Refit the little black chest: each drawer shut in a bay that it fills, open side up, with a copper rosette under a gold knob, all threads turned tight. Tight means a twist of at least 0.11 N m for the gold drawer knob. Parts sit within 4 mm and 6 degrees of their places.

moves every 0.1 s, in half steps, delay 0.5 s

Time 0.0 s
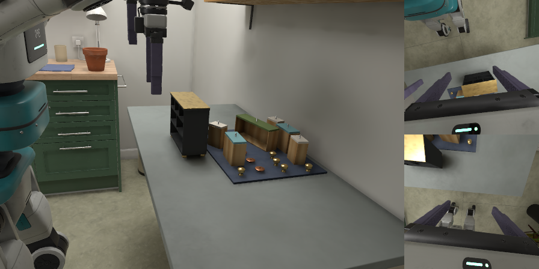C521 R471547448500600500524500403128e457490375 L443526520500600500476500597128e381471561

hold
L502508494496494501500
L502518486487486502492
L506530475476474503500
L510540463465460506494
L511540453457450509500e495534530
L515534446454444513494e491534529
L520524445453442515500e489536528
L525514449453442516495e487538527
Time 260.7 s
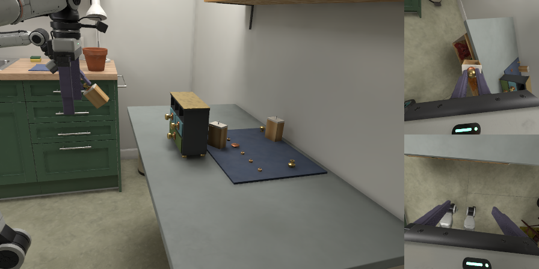C521 R417563451500600500522500403128e402508378 L380585593565573521575434494023e262543576

L593494427553520479500
L591492424553518479500
L591492424553516479500e666498505
L589492424553512479500
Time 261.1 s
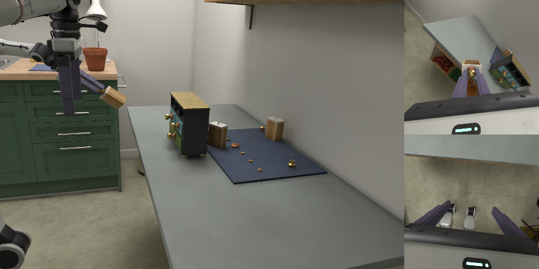C521 R417563451500600500522500403128e403508378 L403584575583550526555435448023e278542584

L587492425552508481500
L579500437538506487500
L570504453523504493500
L550506474512502495500
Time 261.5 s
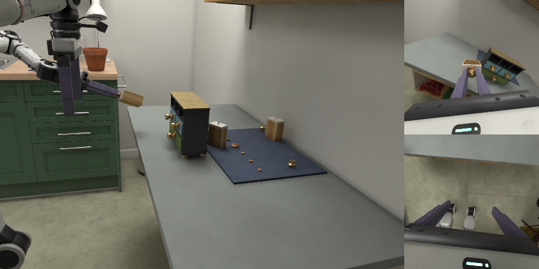C521 R417563451500600500522500403128e403508378 L424583559593524529537456418023e312540589

L531506487
L516504495500500500500
L507502498
hold
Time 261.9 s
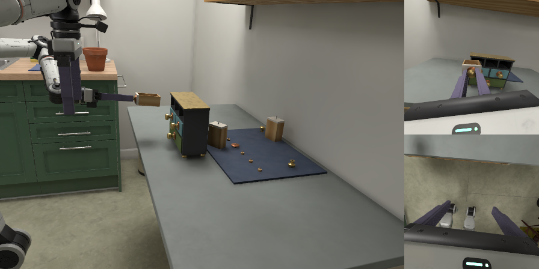C521 R418563451500600500522500403128e403508378 L440582546595506529530477407023e340545581

hold
hold
hold
hold
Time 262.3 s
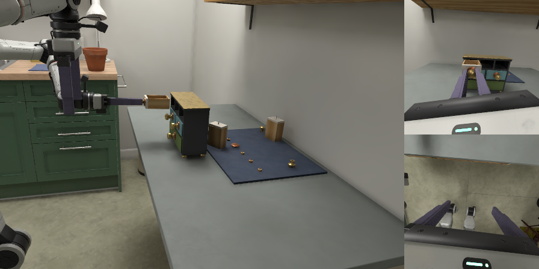C521 R417563451500600500522500403128e403508378 L446583543595504530530480407023e345546579

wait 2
L506502502504500501500e505496497
L510502503e507490498
L510502501503502499500
L511500504
L511500504
L510498501
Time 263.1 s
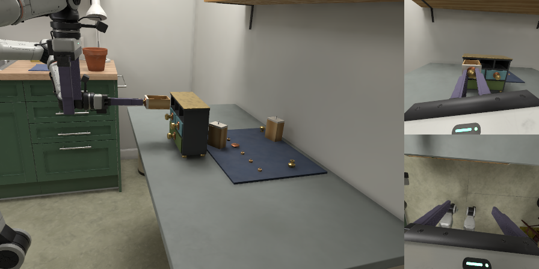C521 R417563451500600500522500403128e403508378 L447584543595504530530481407023e345546578

L506500502
L504498501
L504498501
L502496501
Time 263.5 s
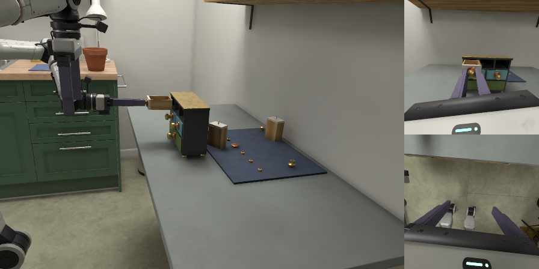C521 R417563451500600500522500403128e403508378 L449584544596503529529482406023e346545578

L502496501
L502496501
L504498501
L506500502501500496500
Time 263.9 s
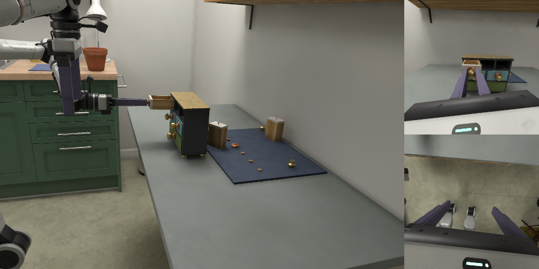C521 R417563451500600500522500403128e403508378 L451584544596503529529482406023e347545578

L508504502502500494500
L506504502502500494500
L504504501
L504504501501500498500
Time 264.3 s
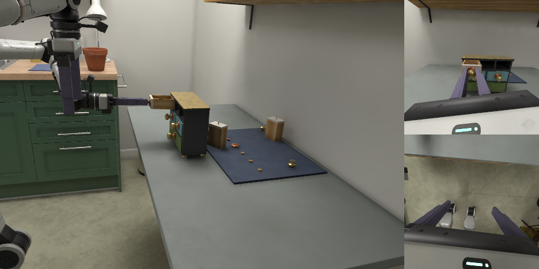C521 R417563451500600500522500403128e403508378 L451583545596504529529482406023e347545578

L504504501
hold
hold
L494502498
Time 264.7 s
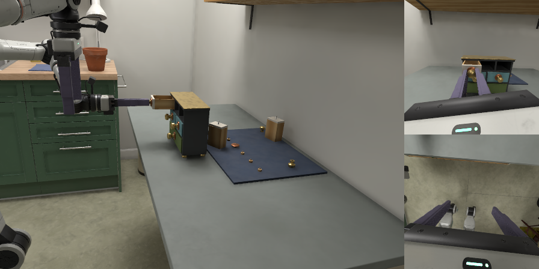C521 R417563451500600500522500403128e403508378 L453584545596500529528482406023e348547577

L489502496
L485502495
L485502495
L485498495499500504500
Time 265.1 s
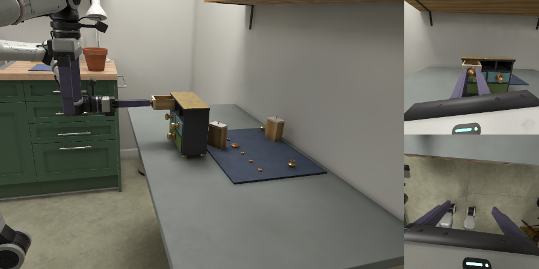C521 R417563451500600500522500403128e403508378 L453584545596499529528483406023e348547577

L487494496499500504500
L492492498499500504500
L496494499499498504500
hold
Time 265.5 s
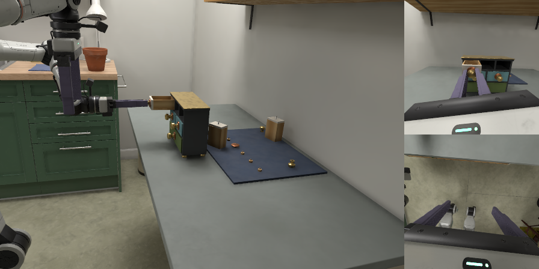C521 R417563451500600500522500403128e403508378 L450585544596500529528482406023e347547577

L500498500500500500500
L500500500
hold
hold
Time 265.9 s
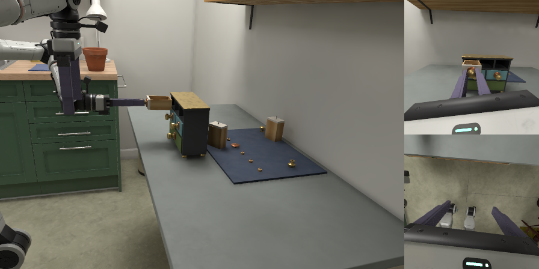C521 R417563451500600500522500403128e403508378 L448584544596503529529482406023e346546578

hold
L504500501
L507502504501500498500
L509502505
L510500503
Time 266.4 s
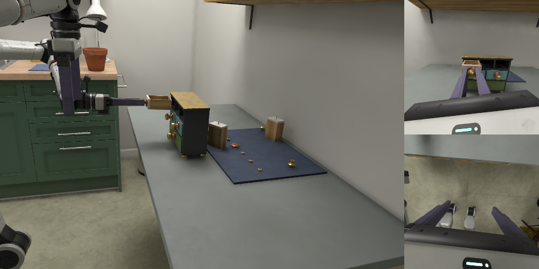C521 R417563451500600500522500403128e403508378 L448584544596503529529482406023e346546578

L508498501
L506498500
L502498501
L502496501
L502496501
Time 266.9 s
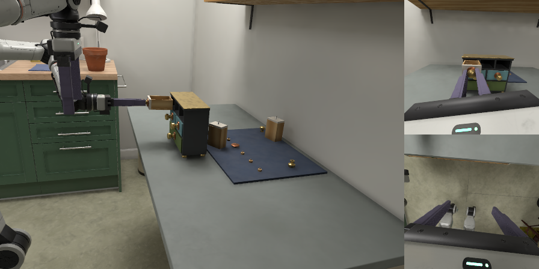C521 R417563451500600500522500403128e403508378 L450584544596503529529482406023e346546578

L502496501
L504498501501500498500
L506502502501500496500
L508504502502500494500
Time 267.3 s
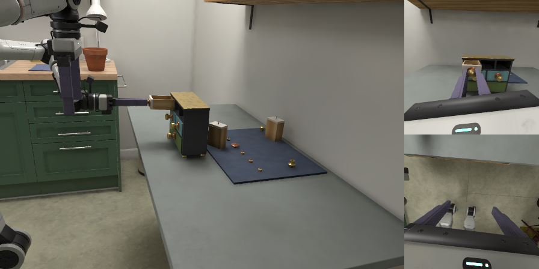C521 R417563451500600500522500403128e403508378 L451584545596503529529482406023e346546578

L506504502502500494500
L504504501
L504504501501500498500
L504502501501500498500
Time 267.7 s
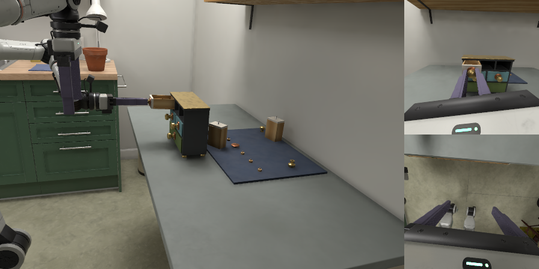C521 R417563451500600500522500403128e403508378 L451583545596502529529483406023e347546577

L502502501
hold
hold
L504500501e505494497
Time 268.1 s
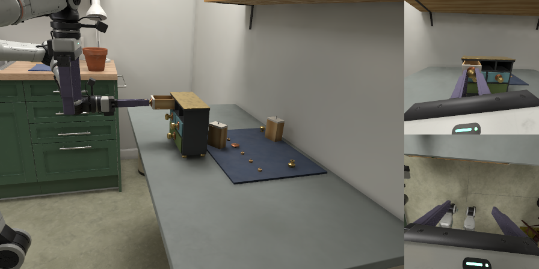C521 R417563451500600500522500403128e403508378 L453584545596499529529483406023e348548577

L511500504
L521500507
L527500509
L530500510
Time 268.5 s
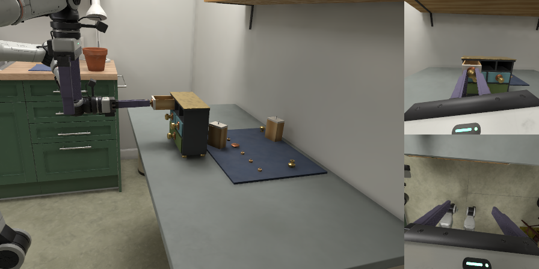C521 R417563451500600500522500403128e403508378 L453585545596498529528483406023e348548576

L535500509
L537500510
L536500512
L532500510
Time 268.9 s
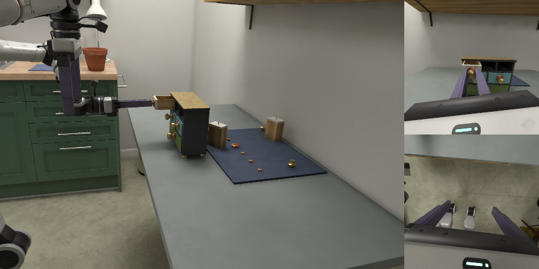C521 R417563451500600500522500403128e403508378 L456585546596498529529482406023e350547575

L529500509e514496490
L523500507e514494490
L517500505
L511500504
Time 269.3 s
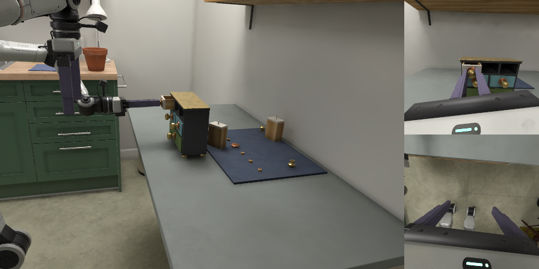C521 R417563451500600500522500403128e403508378 L464585549596498529529483406023e353548573

L508500502
L506500502
hold
L502500501
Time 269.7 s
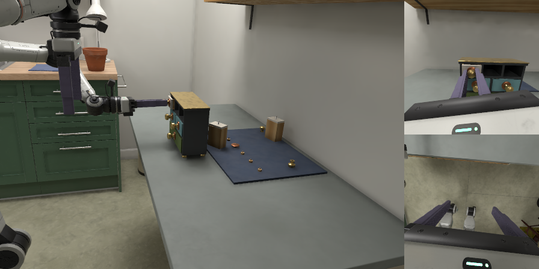C521 R417563451500600500522500403128e403508378 L470585551596498529528483406023e356547571

hold
hold
L502500501527502509500
L502500501555502518500
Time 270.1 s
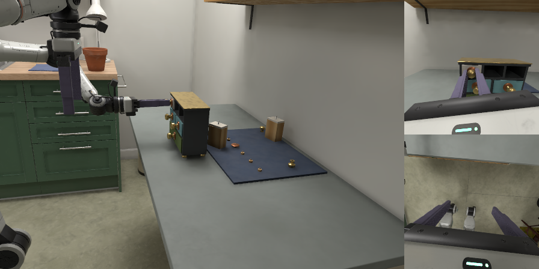C521 R417563451500600500522500403128e403508378 L472585551596498529529483406023e356547571

L502500501570500522500
L502500501577500522500e508484494
L502500501571500521500e500498500
L502500501560500517500
L502500501540500513500
L502500501523500507500
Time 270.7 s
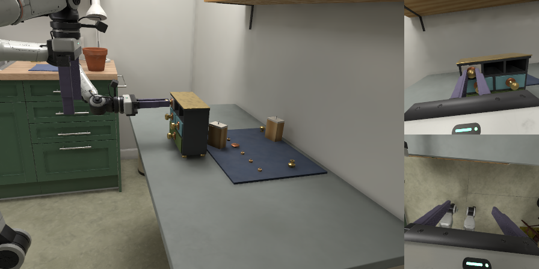C521 R417563451500600500522500403128e403508378 L472585551596498528528510405023e357544570

hold
L502500501504500501500
hold
hold
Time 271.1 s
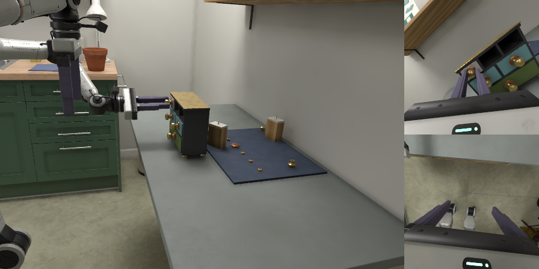C521 R417563451500600500522500403128e403508378 L472585551596498528524557421024e358542570

L502500501500500500512
hold
hold
hold
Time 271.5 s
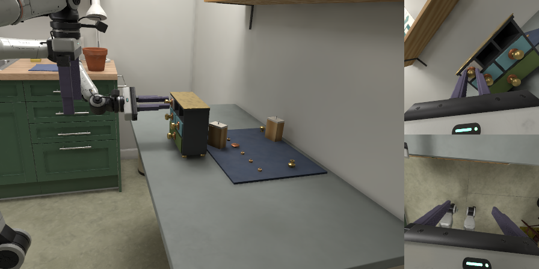C521 R417563451500600500522500403128e403508378 L472585551596499528522563425024e358542569

hold
hold
hold
hold
L477500495498500499500
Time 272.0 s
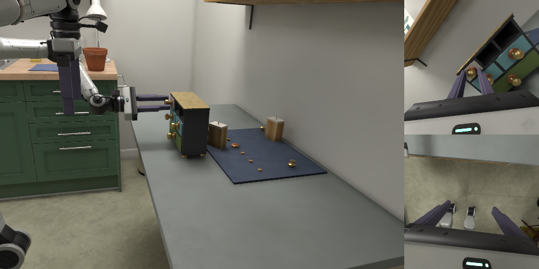C521 R417563451500600500522500403128e403508378 L472585551596499528522563425036e358542569

L451500495494500500509
L424500507474500502500
L402500523452498506500
L391500545432494508500
L391500560417490509500
L391500566413484510500
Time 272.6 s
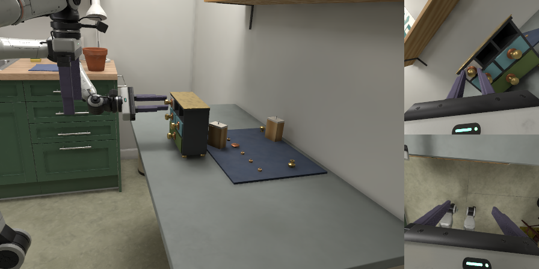C521 R417563451500600500522500403128e403508378 L465585551596501527522559422036e355542572

L389500565413478510500
L389500565413472510500
L387500565415466511500
L387500565417462511500
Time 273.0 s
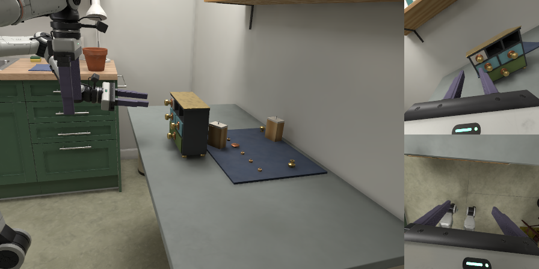C521 R417563451500600500522500403128e403508378 L441585561594522527525512404045e330539586

L387500565419458512500e371530465
L385502564420452512500e391532459
L386502562424448514500e410530459
L384504562428442515500e434524462
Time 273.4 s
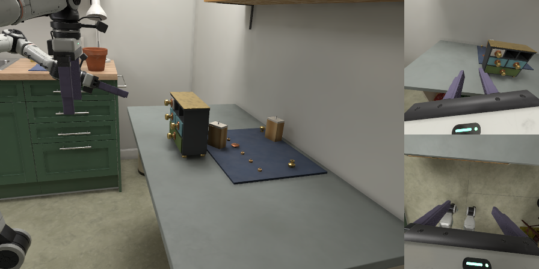C521 R417563451500600500522500403128e403508378 L419585574586543526544461419045e294540589

L383506563430438515500e446522466
L383506563434434515500e459518470
L381506563438430516500
L381506565442426517500
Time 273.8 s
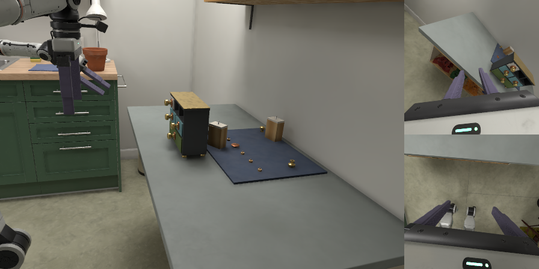C521 R417563451500600500522500403128e403508378 L393585588573565521568432473045e270546580

L381508565446422518500
L381510563452420518500e488494492
L379510562456418520500e493494496
L379510562460414521500e499486502
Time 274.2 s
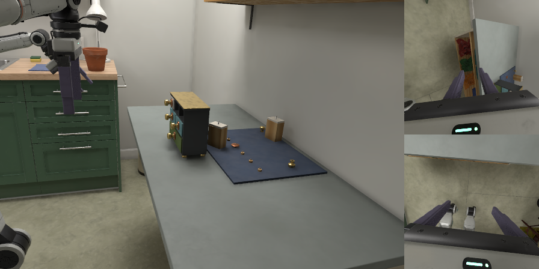C521 R417563451500600500522500403128e403508378 L368586601556581516571443542045e259550573

L379510562464412522500e503482505
L379512562469410524500
L379512562475410526500
L387510558481414526500
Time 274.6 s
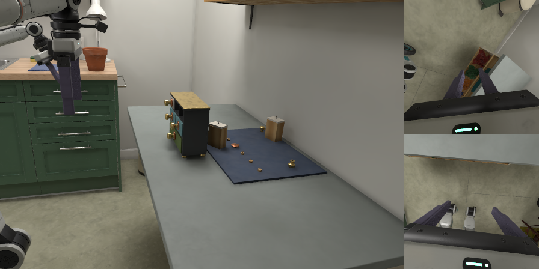C521 R417563451500600500522500403128e403508378 L341588615536593510534477591045e256549570

L398508551486422523500e511466512
L423506538492442518500e510470509
L450504526498462514500
L474502515499480508500
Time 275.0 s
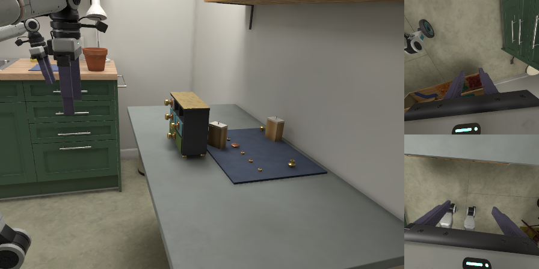C521 R417563451500600500522500403128e403508378 L315590628515599504470501595045e257545572

hold
hold
hold
hold
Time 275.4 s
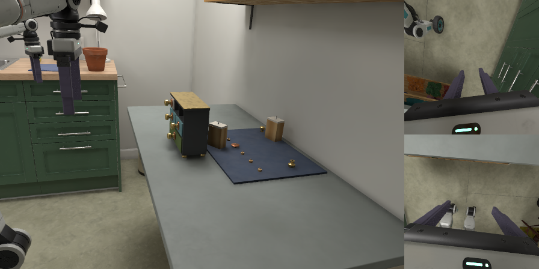C521 R417563451500600500522500403128e403508378 L298591637501600500431501573045e259539574

hold
B505500495
B512500485
B520500475
